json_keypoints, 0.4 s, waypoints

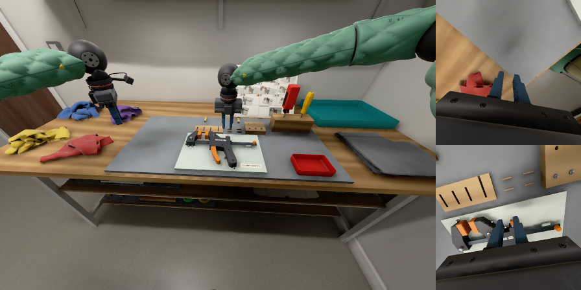R 720 -3 87, 0 0 -100, -1 -100 0, 21. L 624 420 156, 0 0 -100, -87 -50 0, 21. Base. Head 3 38. Camera 146 9 435, 78 4 -63, 5 -100 0
{"right": {"points": [720.5, -3.1, 206.6, 720.6, 17.0, 86.5, 720.3, -23.9, 86.7]}, "left": {"points": [623.8, 419.5, 275.8, 606.5, 409.6, 155.7, 641.7, 429.9, 155.8]}, "base": [0.0, 0.0, 0.000], "head": [0.055, 0.672]}

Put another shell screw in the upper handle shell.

{"right": {"points": [779.7, -115.5, 198.5, 780.5, -95.1, 78.5, 780.2, -136.0, 78.6]}, "left": {"points": [624.0, 419.6, 275.6, 606.6, 409.8, 155.5, 641.8, 430.1, 155.7]}, "base": [0.0, 0.1, 0.000]}
